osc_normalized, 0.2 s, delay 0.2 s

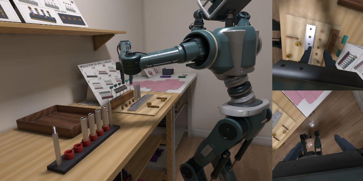R 361 -208 343, 0 0 -100, 0 -100 0, 110. L 438 366 161, -1 1 -100, 87 49 0, 41. Base. Camera -529 1016 377, 78 -58 -23, -60 -80 -5

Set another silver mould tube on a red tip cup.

[0.000, 0.000, 0.000, 0.000, 0.000, 0.000, -1.00, 0.170, -0.240, -0.012, 0.000, 0.000, 0.000, 0.26, 0.000, 0.000, 0.000]
